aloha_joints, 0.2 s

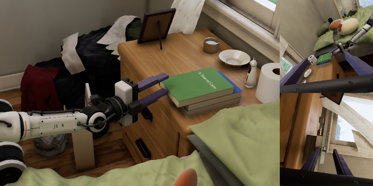R joints 10 28 -25 70 16 21 105, 632 -252 90, 95 30 0, 0 0 100, 46. L joints 23 38 6 111 -77 81 -63, 469 167 384, 30 -91 -28, -91 -19 -37, 128. Torso joints 201. Camera 198 -1081 717, 32 75 -58, 92 -39 1
[0.404, 0.659, 0.108, 1.936, -1.343, 1.418, -1.096, 1.00, 0.167, 0.489, -0.443, 1.229, 0.271, 0.358, 1.830, 0.36, 0.201]

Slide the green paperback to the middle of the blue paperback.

[0.404, 0.659, 0.108, 1.936, -1.343, 1.418, -1.096, 1.00, 0.249, 0.475, -0.485, 1.139, 0.267, 0.375, 1.854, 0.36, 0.201]
